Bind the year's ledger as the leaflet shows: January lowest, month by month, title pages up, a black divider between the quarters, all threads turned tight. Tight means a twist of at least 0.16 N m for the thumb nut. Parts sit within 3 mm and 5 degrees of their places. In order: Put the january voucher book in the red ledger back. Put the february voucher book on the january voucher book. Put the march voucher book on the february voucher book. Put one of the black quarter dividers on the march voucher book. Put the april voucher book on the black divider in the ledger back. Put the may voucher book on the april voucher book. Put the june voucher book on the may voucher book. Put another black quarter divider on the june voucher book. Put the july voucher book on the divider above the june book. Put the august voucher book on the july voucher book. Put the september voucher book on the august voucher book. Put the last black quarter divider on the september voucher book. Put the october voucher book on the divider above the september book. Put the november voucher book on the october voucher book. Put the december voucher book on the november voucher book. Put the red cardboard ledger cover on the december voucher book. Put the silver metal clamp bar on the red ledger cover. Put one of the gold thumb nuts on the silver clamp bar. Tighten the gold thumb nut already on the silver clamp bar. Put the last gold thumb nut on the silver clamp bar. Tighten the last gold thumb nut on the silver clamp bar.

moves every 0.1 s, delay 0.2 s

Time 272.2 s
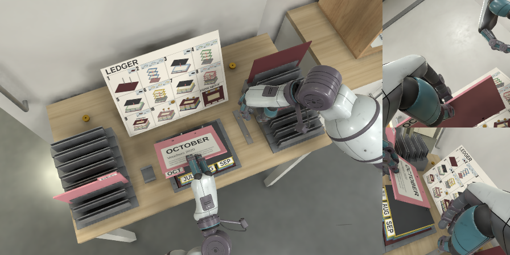C566 R546711357500600500410500543013t521541653i534574655m509574654e654708293 L500727322468540586511592461000t523453653i531433653m508434653e434753190

L520532495518500508500e519524493
L520531496518500507500e519520497
L516525496514500506500
L511518498510500504500
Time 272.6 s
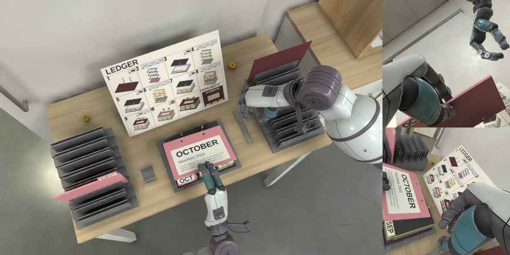C566 R546711357500600500410500543013t521541653i534574655m509574654e654708293 L508737320466517592502598483000t523453653i531433653m508434653e439761187

L505509499505500502500
L501504500502500501500
hold
hold
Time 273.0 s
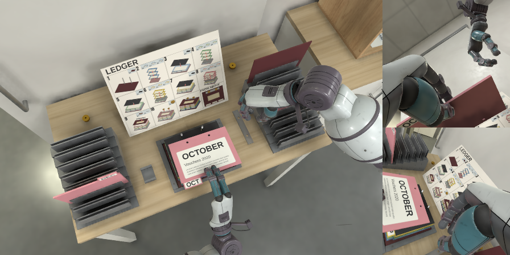C566 R546711357500600500410500543013t521541653i534574655m509574654e654708293 L512743319466504594497600495000t523453653i531433653m508434653e444765187

hold
hold
L498500506
L495501512501499499500
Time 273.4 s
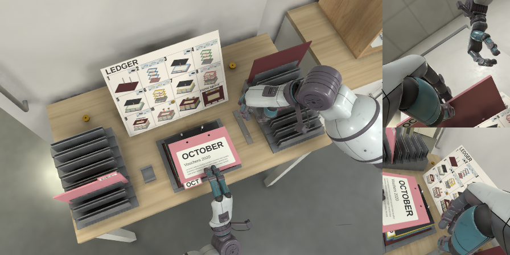C566 R546711357500600500410500543013t521541653i534574655m509574654e654708293 L512743319466504594497600495000t523453653i531433653m508434653e444765187

L493501519501498499500
L492502522501498499500e506499514
L492501520501498499500e505497513
L494502514
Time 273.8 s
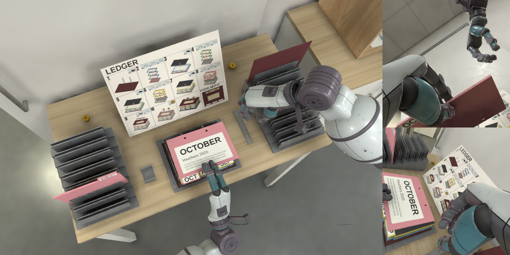C566 R546711357500600500410500543013t521541653i534574655m509574654e654708293 L509743326464503593498600496000t523453653i531433653m508434653e447765191

L497504507
L499507501
L500509499
L500510500
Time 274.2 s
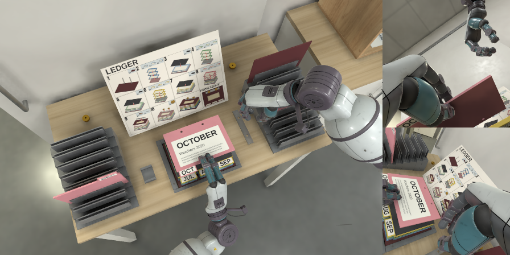C566 R546711357500600500410500543013t521541653i534574655m509574654e654708293 L507745329463503593499600496000t523453653i531433653m508434653e448765193

L500510500
L500509500
L500509500
L500508500
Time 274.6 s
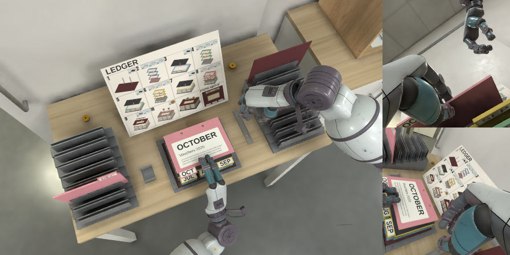C566 R546711357500600500410500543013t521541653i534574655m509574654e654708293 L507749329463503593499600496000t523453653i531433653m508434653e449766193

hold
L501501500
hold
hold
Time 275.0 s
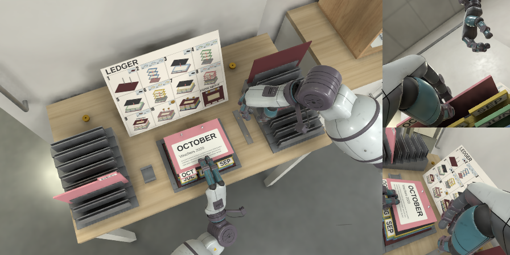C566 R546711357500600500410500543013t521541653i534574655m509574654e654708293 L507752329463503593499600496000t523453653i531433653m508434653e449767192

R506500504500503500500 L500499500497499498500
R514500508501507500500 L499499501493499497500e497498499
R524500514502512501500 L499498501488500495500
R530500518502516502500 L500498501486500495500
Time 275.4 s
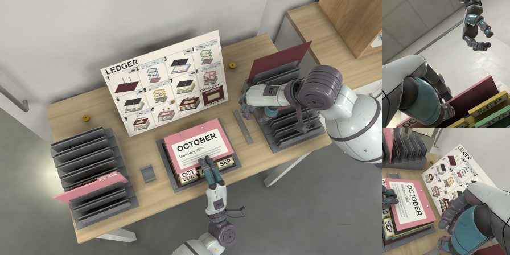C566 R548711358500600500412500547013t521541653i534574655m509574654e655708292 L507752330462508592501600491000t523452653i531433653m508434653e449767192

R533500520502517502500 L500499501487500495500
R534500521503517502500 L500499501490500496500
R534500521503518502500
R535501521503518502500 L500500500498500499500
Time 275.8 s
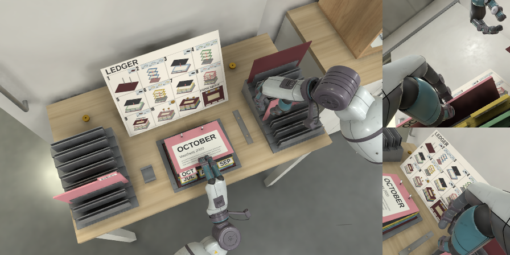C566 R561711366497600503425496566013t521541653i534574655m509574654e664709289 L507752330463527589508596474000t523453653i531434653m508434653e448767191

R535501522503518502500
R537501523503518501500e519496491
R538500523503518501500e518495492
R537500523503517501500e515497493
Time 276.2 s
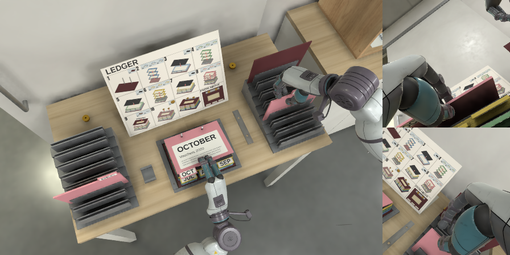C566 R574711375496600507443492581013t521541653i534574655m509574654e670709286 L507752330464529589509596473000t523453653i531434653m508434653e448767191

R530500519502513501500e511499494
R521500514502509501500
R511500507
hold
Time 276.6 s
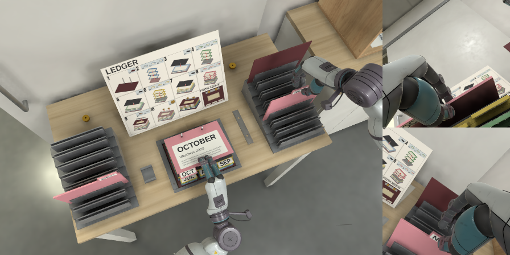C566 R588711384495599511463488592013t521541653i534574655m509574654e677707283 L507752330464529589509596473000t523453653i531434653m508434653e448767191

hold
hold
R499508502499501499500 Lt499495499i499503499m499501500
R498515503498501499500 L500500499t500498500i499501500
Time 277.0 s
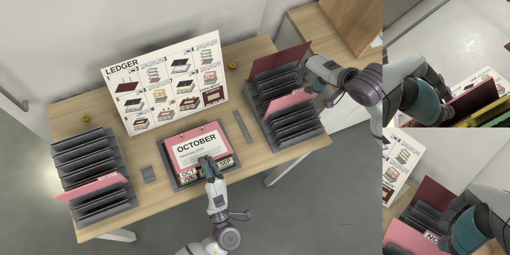C566 R589711385496599511463488592013t521541653i534574655m509574654e678707282 L507752330464529589509596473000t523453653i531434653m508434653e448767191

R498519503 L500500498t500499500i500499500m501500500
R500516501 L501500496t501499499m501500499
R501514500 L504499489t500499499i501499500m501499500e497500496
R501511499 L507499482t500500499i500499500m500499500e497501493
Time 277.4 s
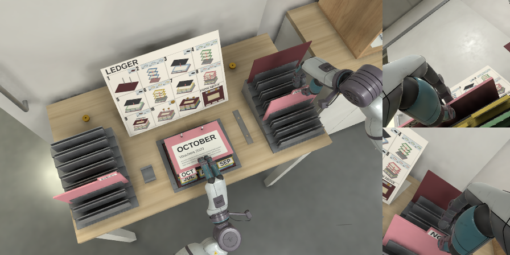C566 R589718386497599509464490593013t521541653i534574655m509574654e677710282 L507752329464529589509596472003t523456654i531432653m508433653e448767191

R500507499 L508499479t500502499i500497500m499497500e498503490
L508501481t500503500i500497500m499496500e499504491
L505501488t500504500i501496500m500496500
Lt499502500i501497501m501496501
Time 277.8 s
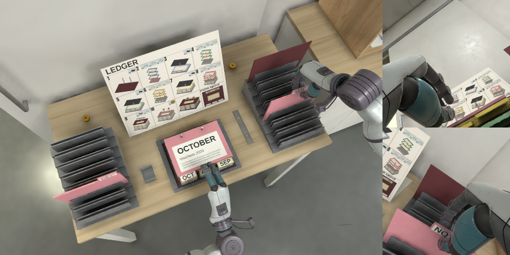C566 R589721385497599510464490593013t521541653i534574655m509574654e677711282 L510752322464529589509596473005t523456653i531431653m508431653e447768188

Li502497501
Lm501498501
Rt501511498i496491498m497491498
Rt501511499i496488497
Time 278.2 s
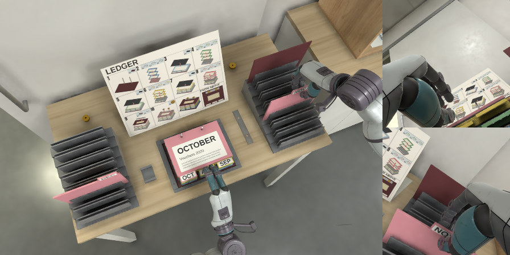C566 R589721385497599510464490593013t521541653i534574655m509574654e677711282 L511752321464529589509596473012t522459653i533426654m508426654e447768187

Li500499500
Rt501509498i499490496m499495498
R500501500t502515496i499486494m500493497
Rt503520494i499483492m500491496
Rt504525492i499483492m501489495
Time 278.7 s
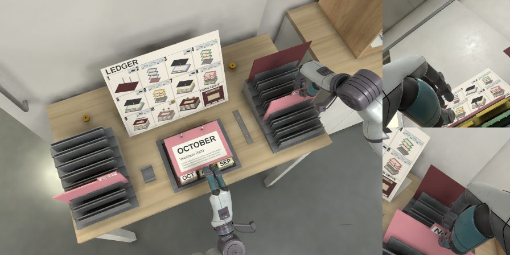C566 R589721385497599510464490593001t522547653i530567653m505568653e677711282 L511752321464529589509596473013t522459653i534425654m509426654e447768187

Rt505529489i499483492m502488494
Rt505532486m502487493
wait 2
R500489501 L497494498497500499500
R499476500 L493487496493500497500
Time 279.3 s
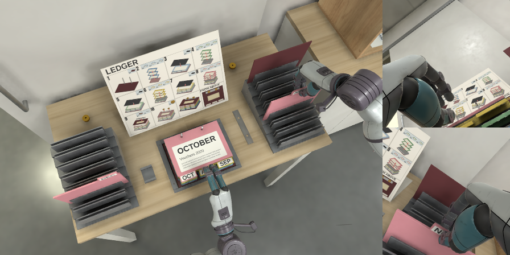C566 R589721385497599510464490593000t522548653i530567653m506568654e677711282 L511752321464529589509596473013t522459653i534425654m509426654e447768187

R494459498 L487477493488500495500
R486454494 L483472490485500493500e482482501
R469465489e480485514 L481468489483500493500e480477505
R454484483e476493514 L481469490482499493500e482476508
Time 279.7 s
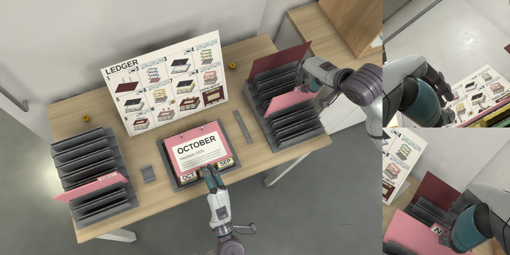C566 R588710385496599510464490593000t522548653i530567653m506568654e674706285 L507746319465541584514591461013t522459653i534425654m509426654e442764186

R445498480e471501514 L482469491482500493500e484475511
R444499479e469502513 L481469492482500493500e483473513
R445500479e467502513 L481471492482501493500e483471513
R445498478e466501512 L480471494482502494500e483468512
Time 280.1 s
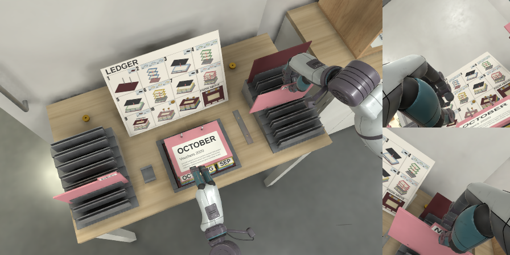C566 R569704378497599510464490593000t522548653i530568653m506567653e662705290 L499735314471564571523577441013t522459653i534425654m509426654e434754190

R445499477e465501511 L478473496482504495500e482466509
R446500476502500501500e468502509 L478476499482506495500e481465507
R454502471507499503500 L477480502482508496500
R464503467513499505500 L477481505483510497500
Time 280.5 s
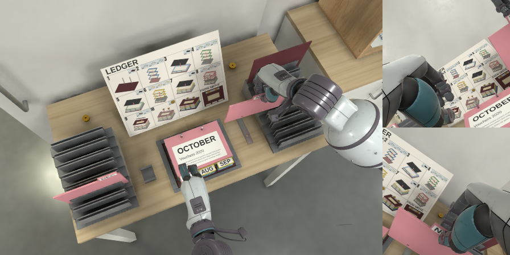C566 R546704368496599510464490593000t522548653i530568653m506567653e648705295 L491724311479582554526558423013t522459653i534425654m509426654e427740193

R478504465516499507500 L479484507485512498500
R489506467518499507500 L479487509487513499500
R495507469518499507500 L479491511488515499500
R495508470518498507500e521521487 L479493513488515499500
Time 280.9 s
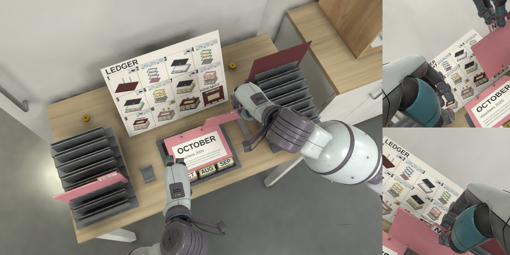C566 R533705356489595528465470589000t522548653i530568653m506567653e650713293 L482717312489593536515537408013t522459653i534425654m509426654e421728194

R494510470518498508500e519522486 L478494514489515499500
R494511471518499508500e515525486 L479494515489516499500
R494514472518499507500e511529485 L479495515489516500500
R493515474519499507500e508530484 L480494515490515500500
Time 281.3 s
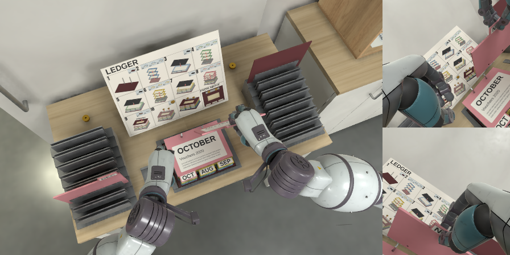C566 R530708344479583552468444577000t522548653i530568653m506567653e658723287 L474714317496598521495521402013t522459653i534425654m509426654e418720195

R492519475519499507500e506532483 L480495514490515500500
R492521475519499507500e504534481 L481495513490514500500
R491524477519499507500e502536480 L484496510492512500500
R490526478519499507500e500537478 L490496508494508500500
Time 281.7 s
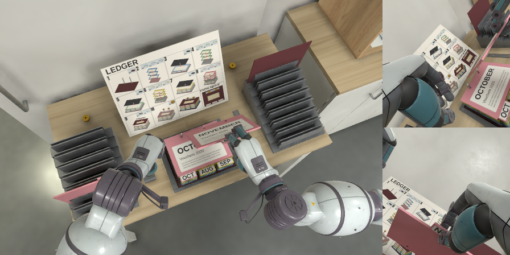C566 R527712335472567569473426561000t522548653i530568653m506567653e660732282 L467712321499600509475508403013t522459653i534425654m509426654e419715200

R490529480519500507500e498537477 L495499504497504500500
R490530481519500507500e496535477
R489532482519500507500e494534478
R489534482519499507500e492532479
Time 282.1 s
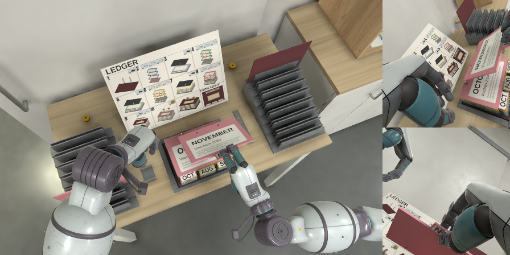C566 R523722326465540585482408536000t522548653i530568653m506567653e660750272 L462711324500600500463500407013t522459653i534425654m509426654e421710206

R489534484519499507500e490528481
R489533485519500506500e487523485
R490527488515500505500e486516490
R492520491511500504500
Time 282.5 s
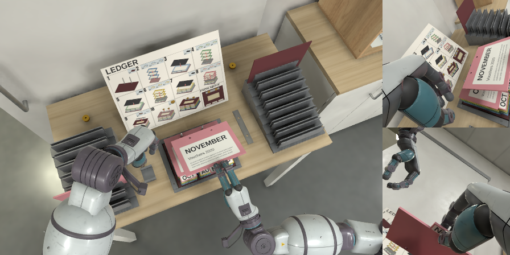C566 R519733319461517591490402514000t522548653i530568653m506567653e658760265 L462711324500600500463500407013t522459653i534425654m509426654e421711206

R497511496506500502500
R499504499
hold
hold
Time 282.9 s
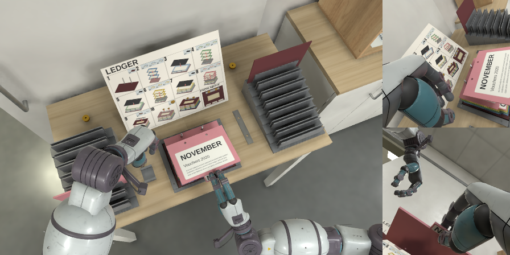C566 R516741315461499592496400498000t523548653i530568653m506567653e654765262 L462711324500600500463500407013t522459653i534425654m509426654e421710206

hold
hold
R498501506
R495501512501501499500
